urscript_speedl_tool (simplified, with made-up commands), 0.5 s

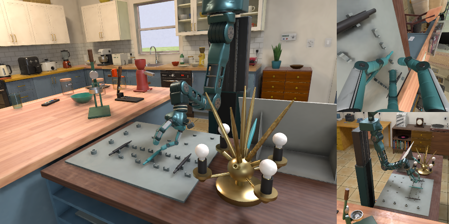R -59 390 784, -63 63 -45, -74 -66 13, 28, tips 0 -22 153, 19 11 152, -19 11 152. Base. Camera 481, -2 31 95, 100 6 0

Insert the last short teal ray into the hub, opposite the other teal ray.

speedl(in_tool([-0.059, 0.014, 0.026, 0.21, -0.87, 0.59]), a=5)
rq_move(207)
set_thumb([0.000, 0.000, 0.000])
set_index([0.000, 0.000, 0.000])
set_middle([0.000, 0.000, 0.000])
set_base([0.000, 0.000, 0.000])
